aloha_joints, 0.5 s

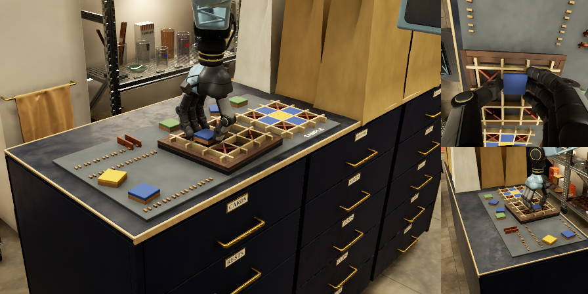R joints -61 95 -64 107 105 66 -52, 649 124 74, 4 1 -100, 100 2 4, 43, tips 0 -33 176, 30 31 178, 0 33 178, -30 30 178. Torso joints 863. Base. Camera -117 997 574, 58 -70 -42, -76 -65 2
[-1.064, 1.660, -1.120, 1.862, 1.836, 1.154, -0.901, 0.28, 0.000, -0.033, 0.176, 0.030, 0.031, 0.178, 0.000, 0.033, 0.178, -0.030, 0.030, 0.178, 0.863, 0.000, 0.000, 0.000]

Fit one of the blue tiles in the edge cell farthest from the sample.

[-1.054, 1.662, -1.114, 1.856, 1.839, 1.157, -0.910, 0.18, 0.000, -0.014, 0.170, 0.030, 0.021, 0.175, 0.000, 0.020, 0.175, -0.030, 0.021, 0.175, 0.863, 0.000, 0.000, 0.000]
